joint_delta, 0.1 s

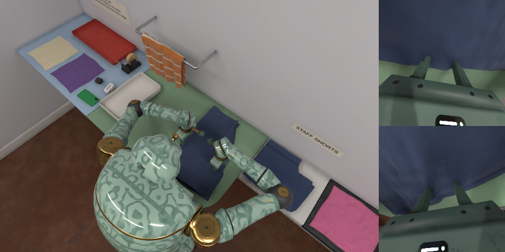R joints 101 34 -93 120 -128 105 -34, 437 -110 21, -1 0 -100, 100 -6 -1, 55. L joints 81 32 -70 117 123 -133 36, 453 112 25, 1 0 -100, -100 5 -1, 55. Torso joints 194. Base. Camera 18 -254 1129, 40 32 -86, 62 -79 -1

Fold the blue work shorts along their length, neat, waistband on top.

R495500497499495495502500 L490500501500487503494500 B500500500
